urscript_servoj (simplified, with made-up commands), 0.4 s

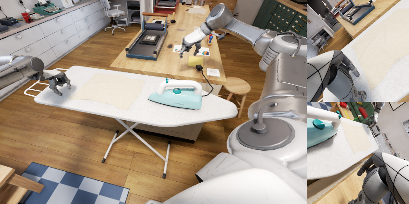R joints 49 83 -48 54 -55 72 83, 641 -605 1038, 26 -18 -95, 39 92 -7, 46, tips 11 6 134, 16 89 135, 6 47 81, -11 43 72. L joints 82 30 -79 55 98 -47 -12, 839 72 935, -2 2 -100, -65 76 3, 25, tips 14 -22 134, 17 -79 135, 7 -47 80, -10 -43 72. Torso joints 715. Camera 125 -45 1414, 58 -37 -72, -53 -85 0
right: servoj([0.8579, 1.4546, -0.8400, 0.9483, -0.9516, 1.2567, 1.4433])
right: rq_move(143)
right: set_thumb([0.011, 0.006, 0.134])
right: set_index([0.016, 0.089, 0.135])
right: set_middle([0.006, 0.047, 0.081])
right: set_ring([-0.011, 0.043, 0.072])
left: servoj([1.4381, 0.5312, -1.3736, 0.9668, 1.7152, -0.8212, -0.2051])
left: rq_move(194)
left: set_thumb([0.014, -0.022, 0.134])
left: set_index([0.017, -0.079, 0.135])
left: set_middle([0.007, -0.047, 0.080])
left: set_ring([-0.010, -0.043, 0.072])
set_torso([0.715])

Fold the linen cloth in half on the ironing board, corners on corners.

right: servoj([1.1334, 1.2803, -0.9420, 0.8580, -0.9973, 1.6666, 1.4754])
right: rq_move(198)
right: set_thumb([0.014, 0.022, 0.134])
right: set_index([0.017, 0.075, 0.135])
right: set_ring([-0.011, 0.044, 0.071])
left: servoj([1.4382, 0.5328, -1.3741, 0.9698, 1.7143, -0.8204, -0.2031])
left: rq_move(193)
left: set_thumb([0.015, -0.022, 0.134])
left: set_index([0.016, -0.079, 0.135])
left: set_ring([-0.010, -0.044, 0.071])
